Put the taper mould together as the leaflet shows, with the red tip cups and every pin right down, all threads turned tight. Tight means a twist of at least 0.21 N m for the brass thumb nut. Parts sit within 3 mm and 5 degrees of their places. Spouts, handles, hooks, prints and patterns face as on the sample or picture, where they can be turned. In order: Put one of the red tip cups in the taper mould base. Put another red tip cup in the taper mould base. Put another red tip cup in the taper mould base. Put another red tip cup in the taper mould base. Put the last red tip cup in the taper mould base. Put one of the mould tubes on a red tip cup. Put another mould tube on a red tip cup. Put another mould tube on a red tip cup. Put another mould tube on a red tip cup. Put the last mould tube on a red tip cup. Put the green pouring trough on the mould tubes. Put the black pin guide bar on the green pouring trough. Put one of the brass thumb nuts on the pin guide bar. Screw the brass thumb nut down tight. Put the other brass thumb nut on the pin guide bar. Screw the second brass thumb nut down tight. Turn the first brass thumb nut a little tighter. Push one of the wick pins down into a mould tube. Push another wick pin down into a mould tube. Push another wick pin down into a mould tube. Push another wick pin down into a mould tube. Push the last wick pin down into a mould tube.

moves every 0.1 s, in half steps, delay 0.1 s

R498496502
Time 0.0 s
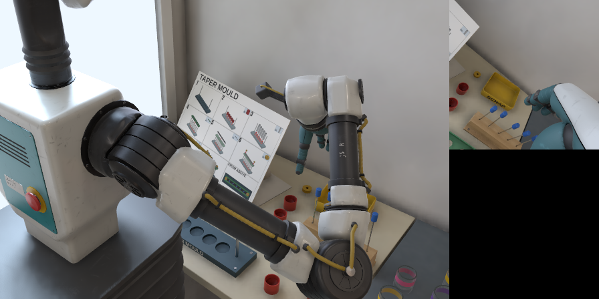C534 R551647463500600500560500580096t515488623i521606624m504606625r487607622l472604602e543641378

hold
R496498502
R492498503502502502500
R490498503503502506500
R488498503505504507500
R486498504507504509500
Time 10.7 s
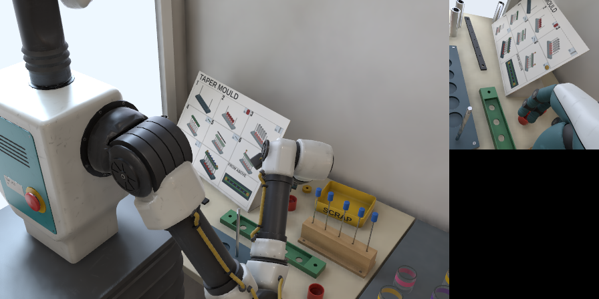C534 R535681463488599499498500600052t515514624i524582625m506582625r491541566l479539560e512670376

R547526467488536487500t500510499i500493500m500494499r500500498l500500498
R548524464488538487500t500494500i500502500m501502500r500500501l500500501
R550522464489538489500i500503500
R550520464491538489500
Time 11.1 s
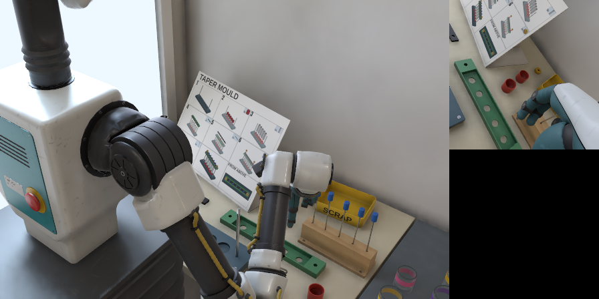C534 R545686456494600494524507597050t515515624i523580625m506580625r491540566l479539559e511669370

R550520464491538491500
R552520462491540491500
R556518459491540491500
R560520457491540491500
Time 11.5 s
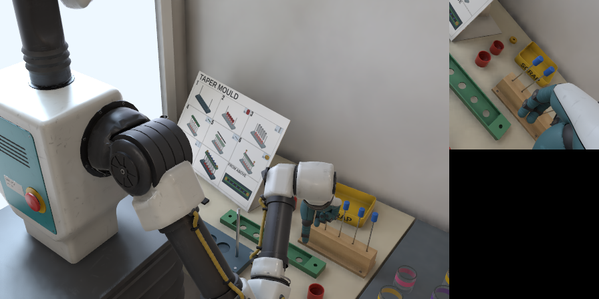C534 R555690448498599490548510587054t515512624i524581625m507581625r491540566l479539560e512666364

R563522457493538493500
R569526452493540493500
R571528450493538491500
R565524452493534491500
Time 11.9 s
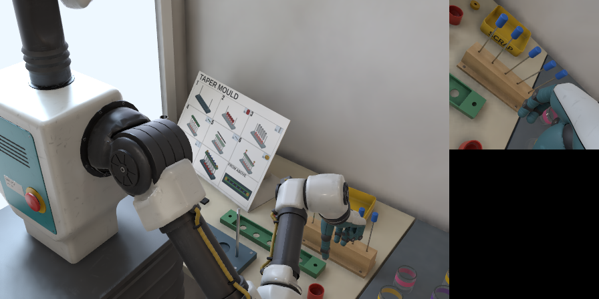C534 R568695439499599485569511571054t515512624i524581625m507581625r491540566l479539560e515661359

R558522459495528493500
R543514469495522494500
R530510478498514496500
R515502490498508498500
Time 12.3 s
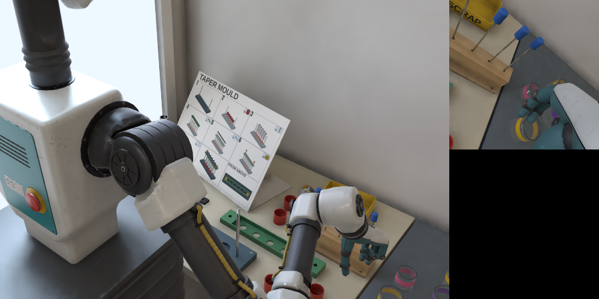C534 R578699432500599483580510559054t515512624i524581625m507581625r491540566l479539560e517659357

hold
hold
hold
B500501500
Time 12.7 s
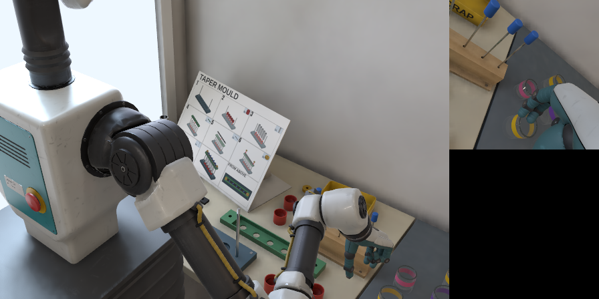C534 R579699431500598482581510558054t515512624i524581625m507581625r491540566l479539560e517659357

B499507502
B497519506
B495532511
B494543514
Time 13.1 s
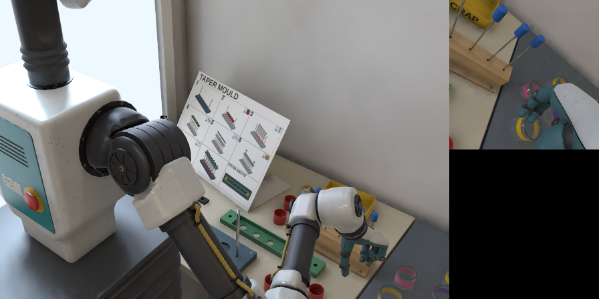C534 R573700436500598483580511559054t515512624i524581625m507581625r491540566l479539560e512659362

B492551516
B491556517
B491558518
B492557518
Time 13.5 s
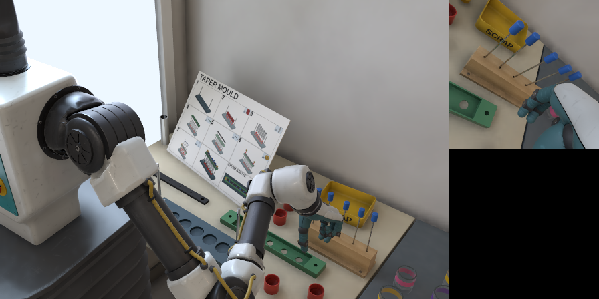C534 R551699454501598482577510563054t515512624i524581625m507581625r491540566l479539560e494659376

B492551517
B493542514
B495533511
B497521507
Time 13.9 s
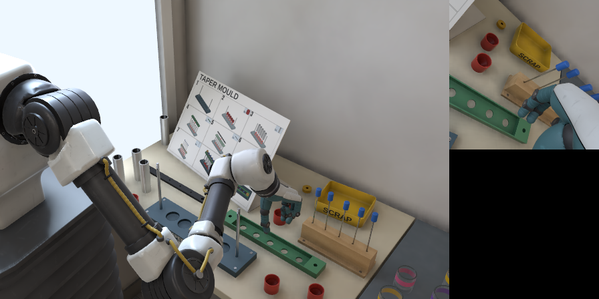C534 R532699468502598482574510566054t515512624i524581625m507581625r491540566l479539560e480658387

hold
hold
hold
hold
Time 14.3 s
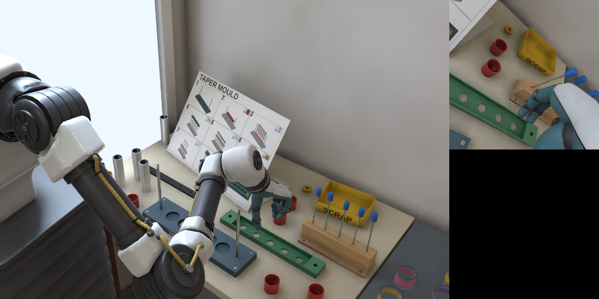C534 R531700469502598483574510567054t515512624i524581625m507581625r491540566l479539560e479658388

hold
hold
hold
hold
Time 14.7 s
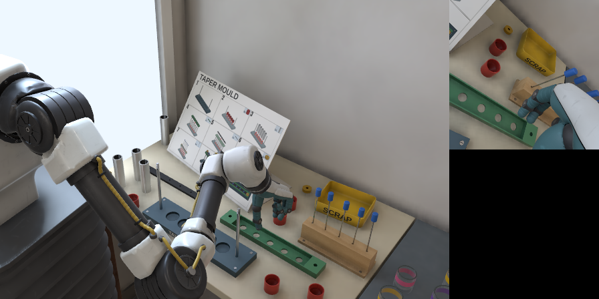C534 R531699469502598483574510567054t515512624i524581625m507581625r491540566l479539560e478659388

hold
hold
hold
R498494484498504496500
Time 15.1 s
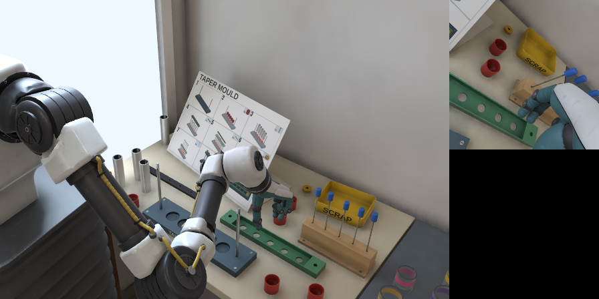C534 R531699469502598482574510567054t515512624i524581625m507581625r491540566l479539560e478659388

R500492466495508493500
R500510446494512487500
R501536437492514485500
R500562434492516483500
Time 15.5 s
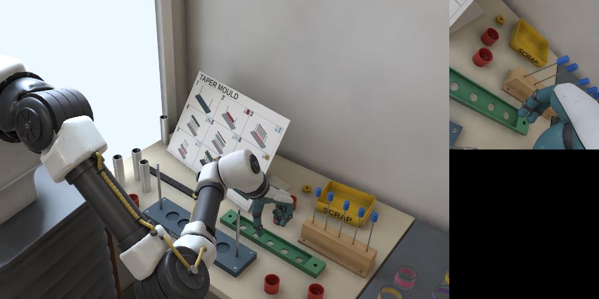C534 R532702460508597479579507561054t515512624i524581625m507581625r491540566l479539560e478653380

R503572437490518483500
R500570446492516485500
R499560458492512487500
R499546470493510491500
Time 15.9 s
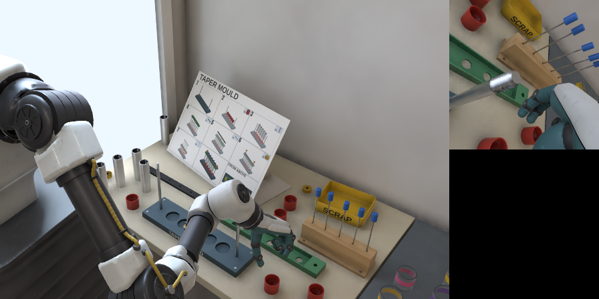C534 R532715449515595473585502553054t515512624i524581625m507581625r491540566l479539560e467660378

R500534482495508493500
R501518492
hold
hold
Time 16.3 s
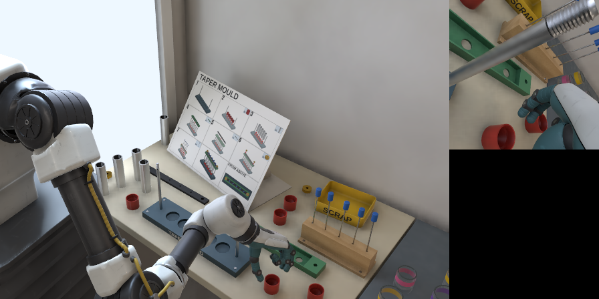C534 R533720446517594470587500549054t515512624i524581625m507581625r491540566l479539560e463663379

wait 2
R498496502
R498504502
R498516500
R498528500
R498532500
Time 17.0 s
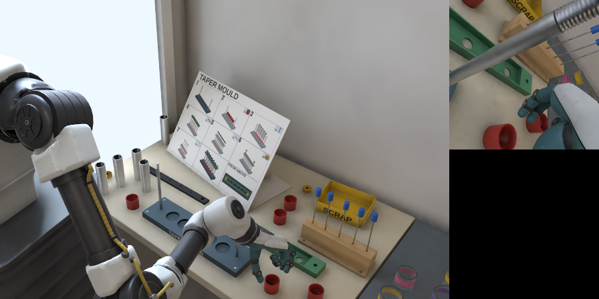C534 R533722445517594470587500549054t515512624i524581625m507581625r491540566l479539560e461665380

R498528502t500504500i500499500m500499500
R498524502t500508500i500497500m500497500r499500498l500500498
R500516502t500503500i500499500m500499500r499500500l501500500
Rt500506500i500496500m500497500r500500499l500500499
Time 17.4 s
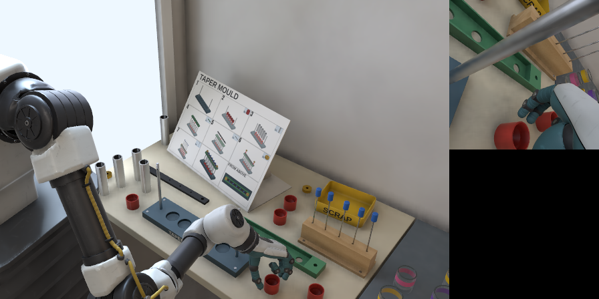C534 R532727445517594470587500550047t515517624i524580625m507579625r490540565l479539559e458668383

Rt500498500i500499500m500499500r500500501l500500501
hold
R498498502t500509500i500489500m500490500
Ri500488500m500489500
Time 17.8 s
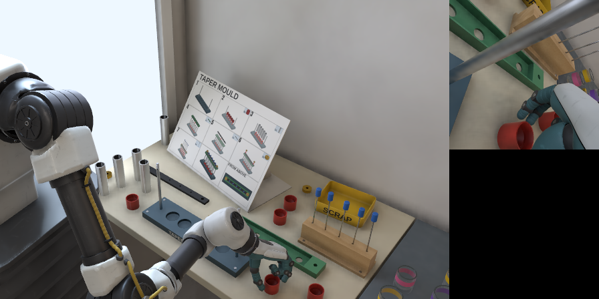C534 R533728445517594470587500550046t515517624i524578625m507578625r490540566l478539560e458668383

Rt500511500i500488500m500488500
Rt500501500i500500499m500501500
Rt501506498i499499499m499501499r500500498l501500498
Rt501511497i499497498m499499498r500500497
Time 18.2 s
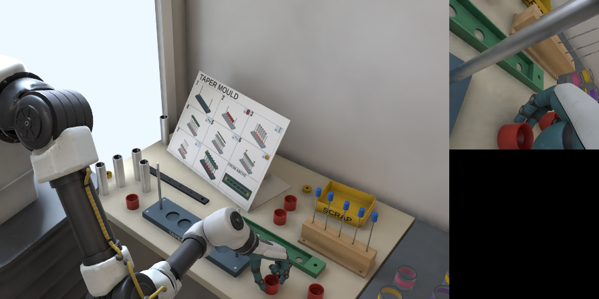C534 R532728445517594470587500550033t515522625i524570626m507571626r490540566l478539560e458668383

Rm500496499l501500497
Rt501510498i499493499m500494499r500500497
Rr500500497l501500497
Rr500500497
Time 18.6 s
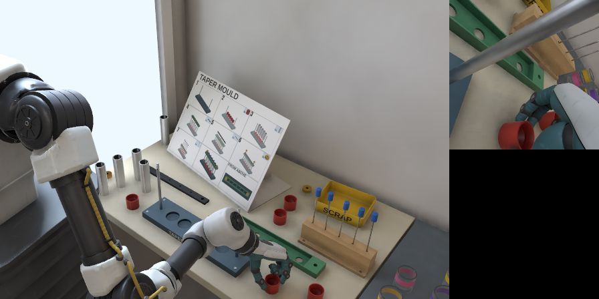C534 R533728445517594470587500550031t515524624i524570625m506571625r490540562l479539556e458668383

Rr500500497l500500498
Rr500501497l500500498
hold
R500496502r500501498l500501498
hold
R500496504
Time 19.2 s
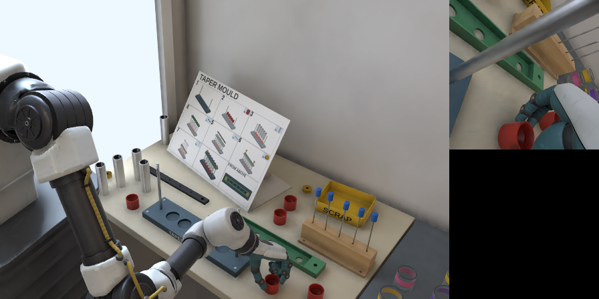C534 R533728445517594470587500550031t515524624i523570626m506570625r490541557l479540552e458668383

Rr500501499l500501499
hold
hold
R499480508502496500500r499501499l500501499
R500462518502492504500
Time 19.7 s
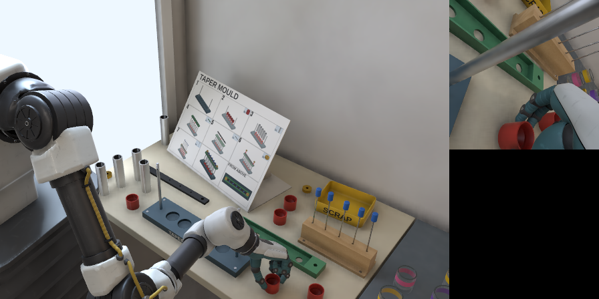C534 R533728446517594471587500550031t515524624i523570626m506570625r490542556l478541551e458668383

R501444542507484507500
R504440568510478513500
R504440588510474515500
R501446597508472513500
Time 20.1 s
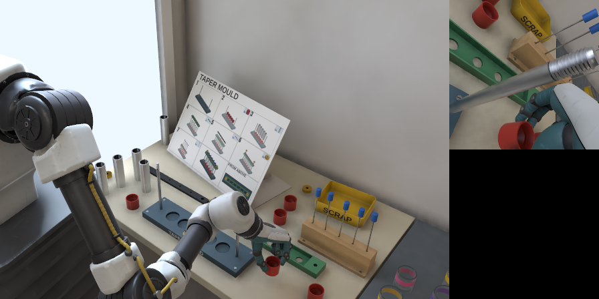C534 R533717457514597478579503561031t515524624i523570626m506570625r490543556l478542551e466665384

R491456600503472510500
R479466599503470506500
R458478593500470502500
R438490577500470498500
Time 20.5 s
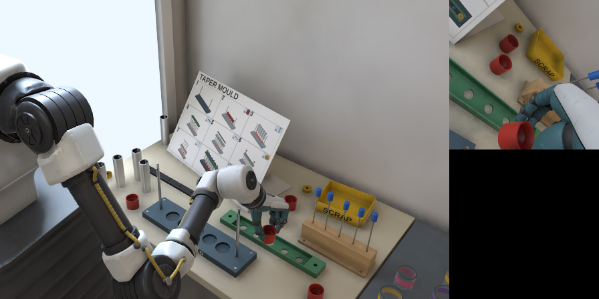C534 R530711476513597482566505575031t515524624i523570626m506570625r490543556l478542551e465672399

R418502556497470494500
R407510533497468490500
R410518506499470488500
R422522485499472488500
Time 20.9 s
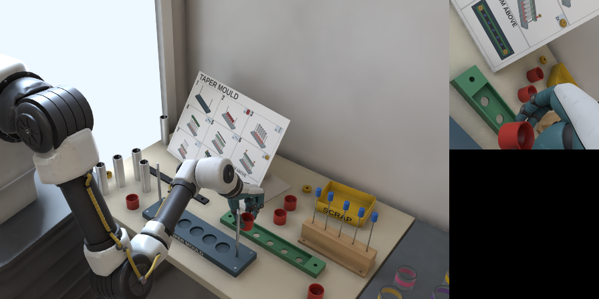C534 R514712483522596484550503587031t515524624i523570626m506570625r490543556l478542551e448679406

R438526471499478488500
R450524467501482490500
R465522472501486492500t500510498
R476518481500490496500
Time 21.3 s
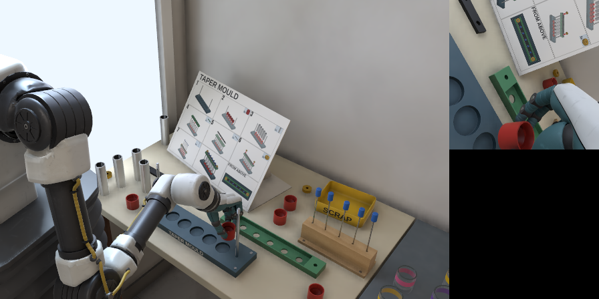C534 R504717477531594487538500593031t515524624i523570626m506570625r490543556l478542551e436679397

R487516489500494498500
R492512497500496500500
R496508498
R498504500
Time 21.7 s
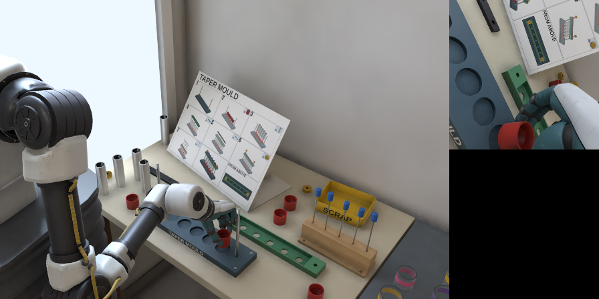C534 R502720476532594488535500594031t515524624i523570625m506570625r490543556l478542551e434678394

R498502500
hold
hold
R498496502500500498500
hold
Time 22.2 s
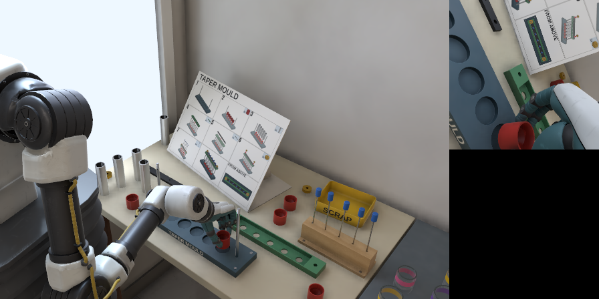C534 R502721476532594488535500594031t515524624i523570625m506570625r490543556l478542551e434678394

hold
R500498502
R500502502
R500506500
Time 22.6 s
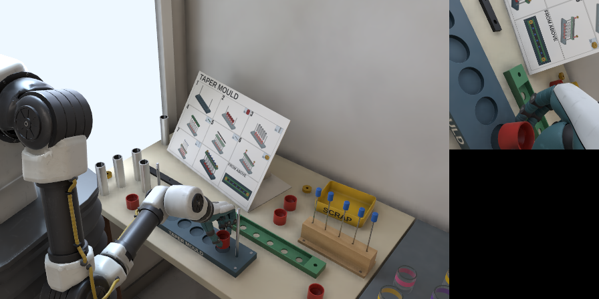C534 R502721476532594488535500594031t515524624i523570625m506570625r490543556l478542551e434678394

R498508500
R498510500
R498510502
R500512502
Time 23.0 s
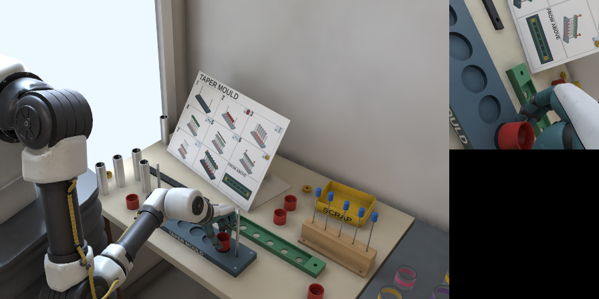C534 R502723475532594488535500594031t515524624i523570625m506570625r490543556l478542551e433678394

R500510502
R498510502
R498508502
hold
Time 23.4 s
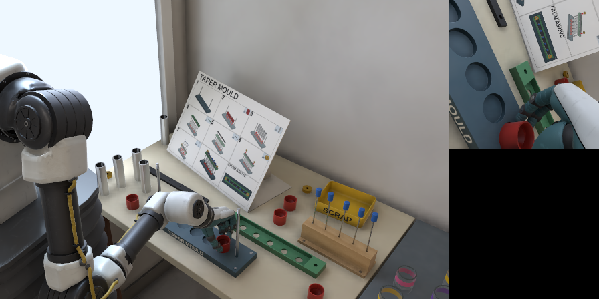C534 R502725475532594488535500594031t515524624i523570625m506570625r490543556l478542551e433678395

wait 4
R498500500
hold
hold
Rt501505499i500497499m500497499
R498498502t501500500i500499500m500499500
Rt500498500i500502500m500502500
Rt500496500i500504500m500504500
Rt500494500i500508500m500507500r500499502l500499501
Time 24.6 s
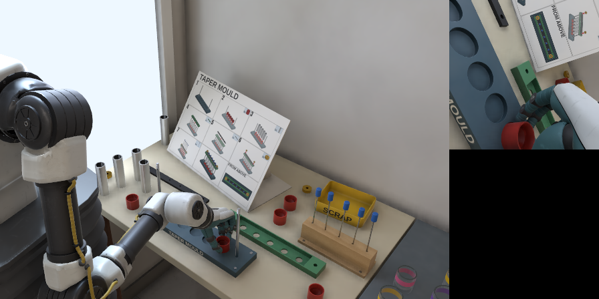C534 R502726475532594488535500594034t514522624i524571626m506572625r490543556l478542551e433678395

Ri500506500r500498506l501497503
Rt501497500i500503500m500503500l500499504
Rr500500503l500500505
R500494502r500500505l501499505
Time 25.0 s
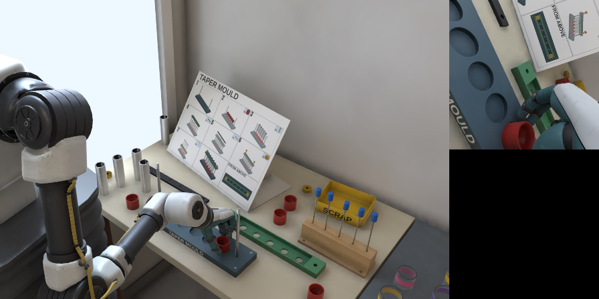C534 R502726475532594488535500594046t515517624i524578625m506578625r490541561l478540554e432678395

R500476504l501499504
R505456509498498502500t500496500i500504500m500504500r500499503l501499503
R521448528497494508500r500500502
R542454548495488513500r500500501
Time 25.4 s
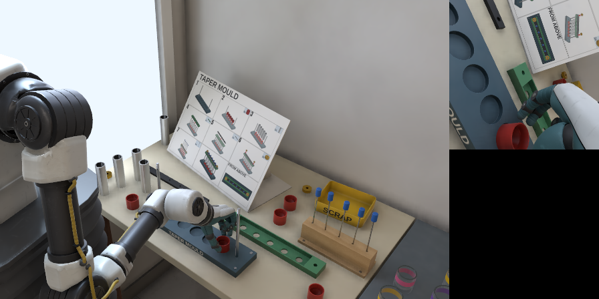C534 R503721476532594488534500594050t515515624i524580626m506580625r490540565l479539559e437678395

R562464553494484519500
R573472542494482521500
R584478517496480521500
R588486492498480520500
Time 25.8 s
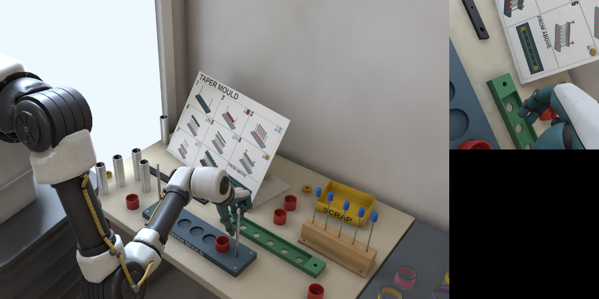C534 R514715485521597488523507597053t515513624i524581625m506581625r490540566l479539560e460674401

R592492461500478520500
R594498439502478520500
R590502421504478518500
R583506412506480515500
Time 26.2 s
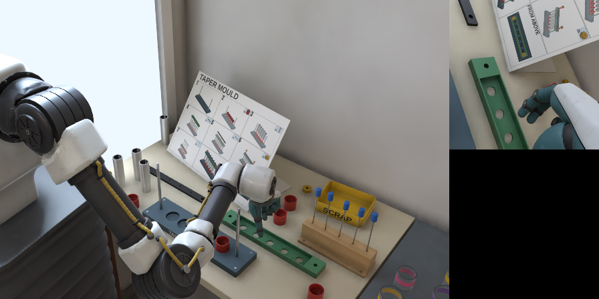C534 R532714477510599489508510599053t515513624i524581625m506581625r490540566l479539560e483657392

R576506407506480513500
R574508403505482511500
R568508404507482509500
R563510402507484507500
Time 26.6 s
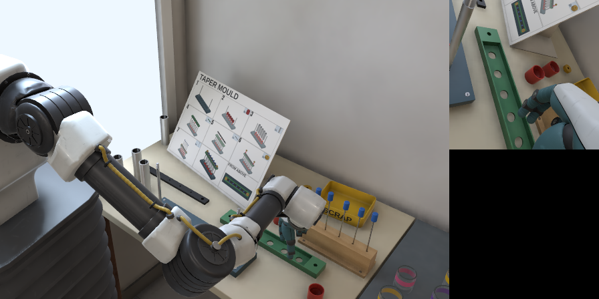C534 R547716459503600494495507600053t515513624i524581625m506581625r490540566l479539560e493642387

R550510410507486505500
R537510421506488503500
R525508441504490502500
R515506458504492502500
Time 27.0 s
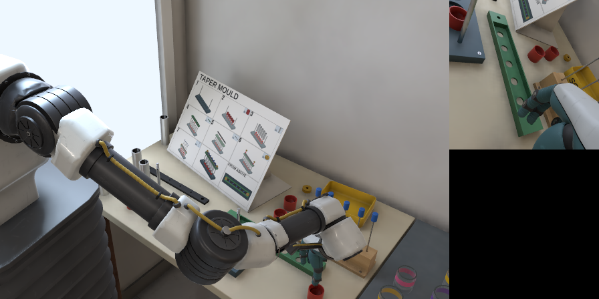C534 R557719442500600499486501599053t515513624i524581625m506581625r490540566l479539560e496639390

R504502479
hold
hold
hold
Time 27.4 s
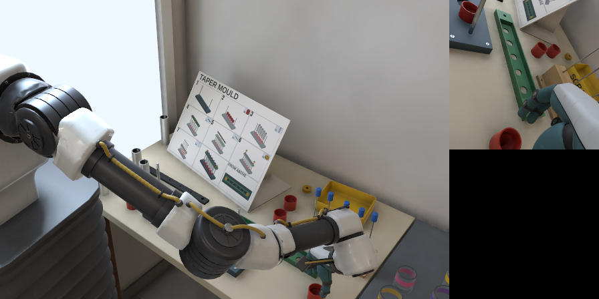C534 R559720438500600500483500599053t515513624i524581625m506581625r490540566l479539560e496640392

R498496500
hold
R498504500
R496516500
R496526500
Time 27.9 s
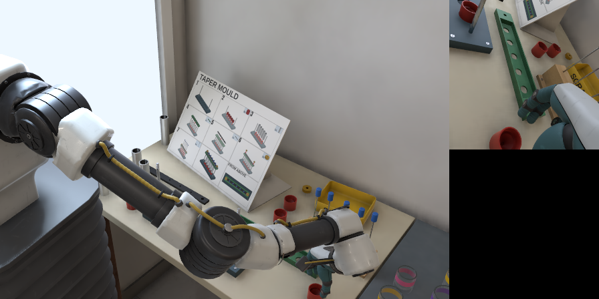C534 R559721438500600500483500599053t515513624i524581625m506581625r490540566l479539560e496641393

R496528500
R498526502t500504500i500499500m500499500
R496522502t500508500i500497500m500497500r500500498l500500499
R496514500t500503500i500499500m500499500r501500500l501500500
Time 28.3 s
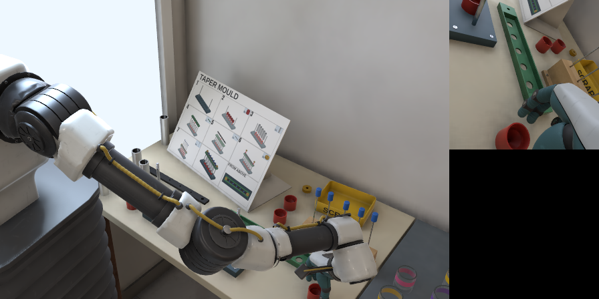C534 R559727438499600500483500599051t515515624i524581625m506581625r490540566l479539560e496645399

R496506498t500505500i500496500m500497500r500500499l500500499
Rt500497500i500499500m500499500r500500501l500500501
R496496500
Rt500510500i500489500m500489500
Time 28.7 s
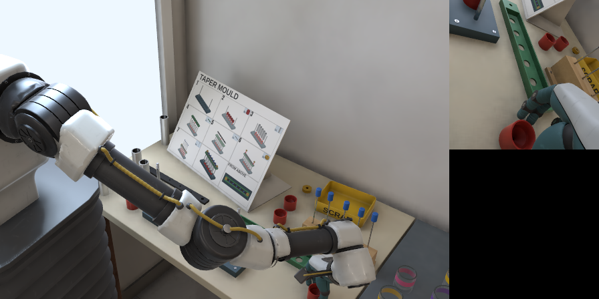C534 R559729438500600500483500599046t515517624i524578626m506578625r490540566l479539560e496646400

Rt500511500i500488500m500488500
Rt500511500i500488500m500488500
Rt500501499i500499499m500501499l500500499
Rt501506498i499499498m500501498r500500498l500500498
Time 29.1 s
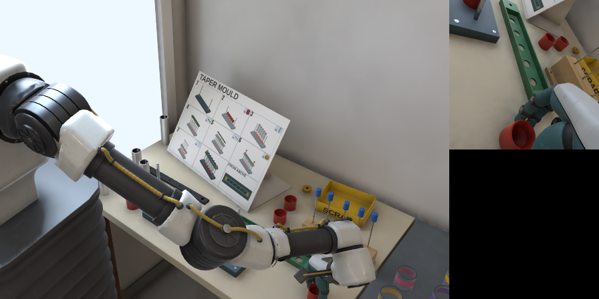C534 R559729438500600500483500599032t515522625i524569626m506569626r490540566l478539560e496646400

Rt501510497i499498498m500500498r500500497l501500497
Rt501509498m500498499r500500497l501501497
Ri499494500m500496500r500500497
Rr500500497l501501498
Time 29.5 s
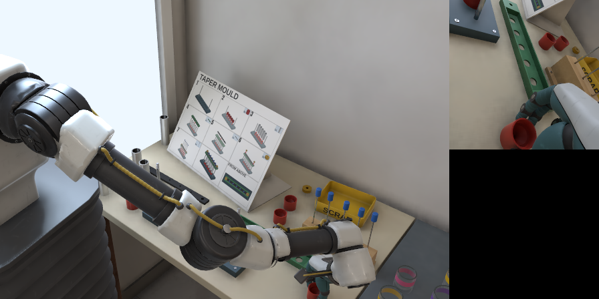C534 R559729438500600500483500599031t515525624i524571625m506571625r490540563l479540556e496646400

Ri499493499r500500497l500500498
Rt500506499i500494499r500500497l500500498
Ri500495499l500500498
Rm500498499r500501497l500501498
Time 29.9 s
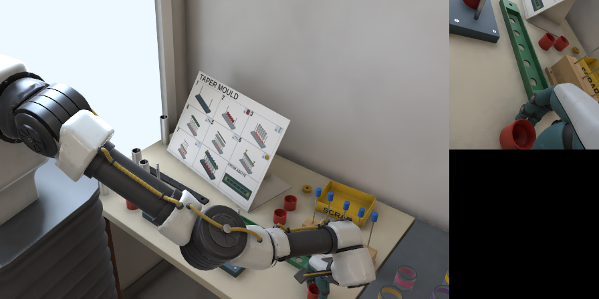C534 R559729438500600500483500599031t515524624i524570626m506570625r490540559l479540554e496646400

R494492501l500501498
R492490499
hold
Rt501507499r499502499l500501499
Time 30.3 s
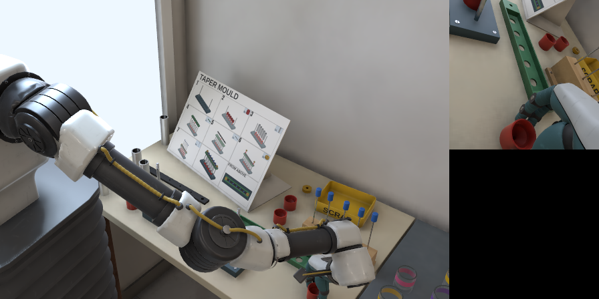C534 R559728438500600500483500599031t515524624i524570626m506570625r490541557l478541552e496645399

hold
hold
R493476513500504498500
R491456525500506498500
R482436554500512498500
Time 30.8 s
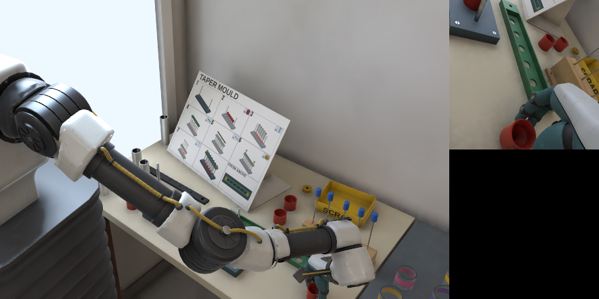C534 R558726439500600500484500599031t515524624i524570626m506570625r490543556l478542551e495643394

R473430580500518500500
R461430597500522502500
R457436601500524502500
R449448604500524500500
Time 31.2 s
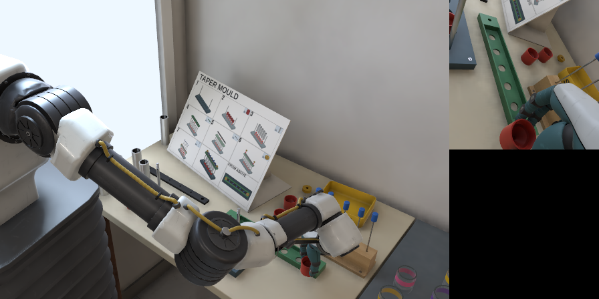C534 R553714454500600499496501600031t515524624i524570626m506570625r490543556l478542551e495638387

R441462603500524500500
R431478600500522500500
R423488597502524500500
R413494584502524500500
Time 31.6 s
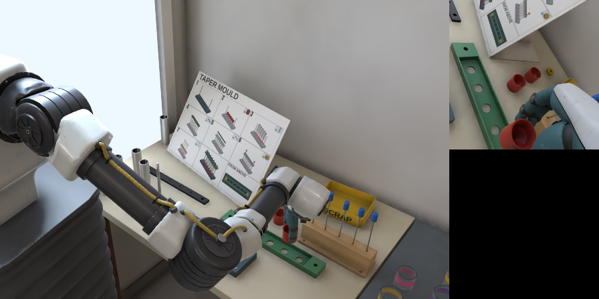C534 R542708473500600499511501599031t515524624i524570626m506570625r490543556l478542551e489648389

R405496567500524500500
R396496544500522500500
R386498525500522500500t501509499i499495499
R378498506500524500500t501510498i499494498m500497499
